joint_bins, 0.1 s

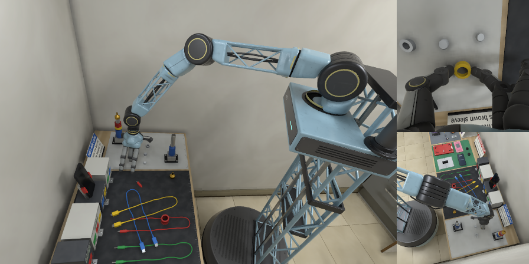R joints 11 92 19 61 -38 33 -78, 825 -9 806, 1 0 -100, -15 99 0, 33, tips 0 -30 176, 30 119 162, 0 26 178, -30 119 162. Torso joints 866. Camera 399 788 1752, 9 -77 -63, -96 -24 16

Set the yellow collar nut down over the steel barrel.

129 122 127 138 127 125 130 30 128 128 128 128 126 130 128 127 128 128 126 130 128
